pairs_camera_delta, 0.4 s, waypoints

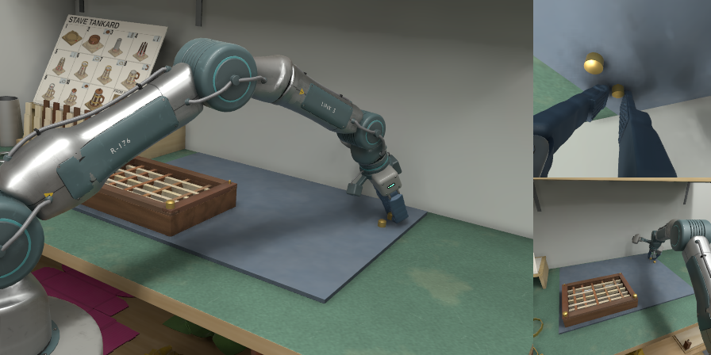R 289 73 1335, 40 69 60, -30 -52 80, 22. Base. Camera 506, 6 -95 -32

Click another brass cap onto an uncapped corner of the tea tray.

position x=+0 y=+1 z=+0 grip=-22
